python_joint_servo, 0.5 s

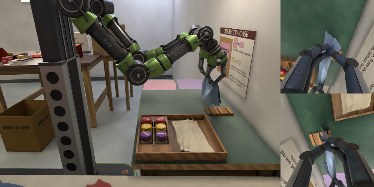R joints -13 32 90 -13 -83 -163, 681 -104 187, 0 -1 -100, -99 11 0, 0, tips 0 1 144, 12 9 146, -12 3 146. L joints -16 33 87 -13 -82 -162, 683 72 186, 0 -1 -100, 100 7 0, 0, tips 0 8 146, 12 -3 147, -12 -1 146. Torso joints 670. Base. Camera 384 -1020 487, -7 93 -35, 100 6 -5
right.servo_j([-0.234, 0.553, 1.565, -0.227, -1.448, -2.849])
right.gripper.move(0.000)
right.move_thumb(0.000, 0.001, 0.144)
right.move_index(0.012, 0.009, 0.146)
right.move_middle(-0.012, 0.003, 0.146)
left.servo_j([-0.283, 0.577, 1.525, -0.223, -1.435, -2.828])
left.gripper.move(0.000)
left.move_thumb(0.000, 0.008, 0.146)
left.move_index(0.012, -0.003, 0.147)
left.move_middle(-0.012, -0.001, 0.146)
torso.move(0.670)
base.move(0.000, 0.000, 0.000)

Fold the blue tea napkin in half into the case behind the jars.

right.servo_j([-0.236, 0.553, 1.566, -0.229, -1.449, -2.848])
right.move_thumb(0.000, 0.020, 0.132)
right.move_index(0.012, -0.007, 0.139)
right.move_middle(-0.012, -0.013, 0.137)
left.servo_j([-0.281, 0.575, 1.528, -0.222, -1.436, -2.829])
left.move_thumb(0.000, -0.016, 0.133)
left.move_index(0.012, 0.017, 0.137)
left.move_middle(-0.012, 0.016, 0.137)
base.move(-0.001, -0.146, 0.003)
